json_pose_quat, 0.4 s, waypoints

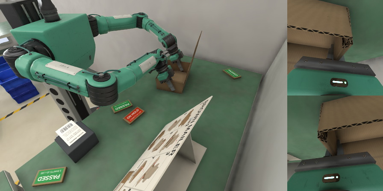R 680 44 811, 50 -5 -87, 11 99 1, 12. L 707 277 807, 49 -6 -87, 11 99 0, 9. Base. Camera 741 -626 1339, -26 71 -66, 95 29 -7
{"right": {"position": [0.680, 0.044, 0.811], "rotation": [0.258, 0.056, 0.964, -0.012], "gripper": 0.012}, "left": {"position": [0.707, 0.277, 0.807], "rotation": [0.255, 0.055, 0.965, -0.014], "gripper": 0.009}, "base": [0.000, 0.000, 0.000]}

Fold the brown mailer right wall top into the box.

{"right": {"position": [0.680, 0.042, 0.808], "rotation": [0.261, 0.060, 0.963, -0.017], "gripper": 0.007}, "left": {"position": [0.708, 0.277, 0.807], "rotation": [0.255, 0.056, 0.965, -0.015], "gripper": 0.006}}
